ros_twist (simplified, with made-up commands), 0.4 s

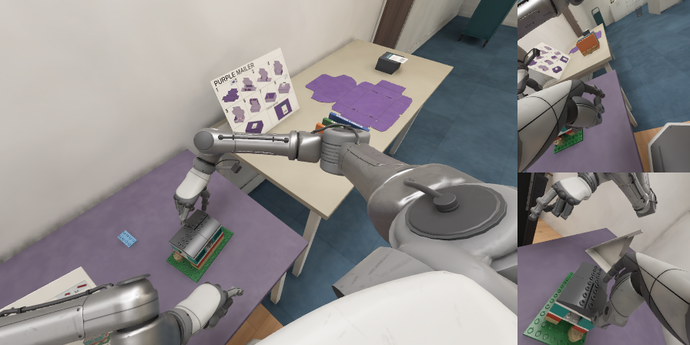R 550 -91 135, -8 17 -98, -38 91 18, 43, tips 12 10 134, 16 91 136, 7 47 80, -11 44 71. L 272 -33 128, -8 -6 -99, -50 87 -1, 0, tips 27 -85 102, 31 -119 131, 5 -43 71, -11 -40 63. Base. Camera 122 -43 778, 55 -36 -75, -54 -84 0

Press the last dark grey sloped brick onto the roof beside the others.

right_twist: {linear: {x: 0.007, y: 0.016, z: 0.007}, angular: {x: -0.36, y: -0.18, z: 0.00}}
right_gripper: {position: 0.022}
right_thumb: {thumb_x: 0.003, thumb_y: 0.027, thumb_z: 0.000}
right_index: {index_x: 0.000, index_y: -0.035, index_z: 0.000}
right_middle: {middle_x: 0.000, middle_y: 0.000, middle_z: 0.000}
right_ring: {ring_x: 0.000, ring_y: 0.000, ring_z: 0.000}
left_twist: {linear: {x: 0.000, y: 0.000, z: 0.000}, angular: {x: 0.00, y: 0.00, z: 0.00}}
left_gripper: {position: 0.000}
left_thumb: {thumb_x: 0.000, thumb_y: 0.000, thumb_z: 0.000}
left_index: {index_x: 0.000, index_y: 0.000, index_z: 0.000}
left_middle: {middle_x: 0.000, middle_y: 0.000, middle_z: 0.000}
left_ring: {ring_x: 0.000, ring_y: 0.000, ring_z: 0.000}
cmd_vel: {linear: {x: 0.000, y: 0.000}, angular: {z: 0.000}}
